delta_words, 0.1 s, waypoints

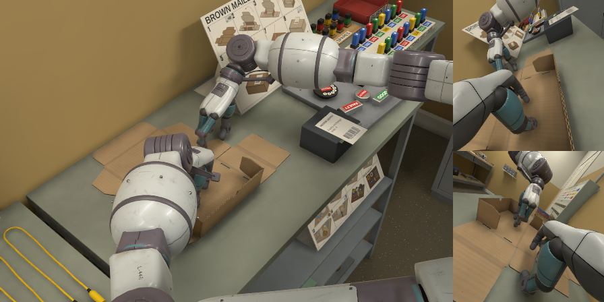R -41 931 1055, -16 96 -23, -58 -28 -77, 37, tips 23 19 143, 22 98 145, 8 54 93. L -67 928 865, -1 100 0, -28 0 -96, 25, tips 21 -26 154, 22 -89 154, 9 -54 91. Base. Camera 952, 0 68 74, 100 0 0

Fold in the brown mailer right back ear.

R left 1 down 4 near 1 tipaway 0 open 1t499499501m500500500 L down 10 tipaway 0 close 1t501499500i500499500m500500499 B500500500
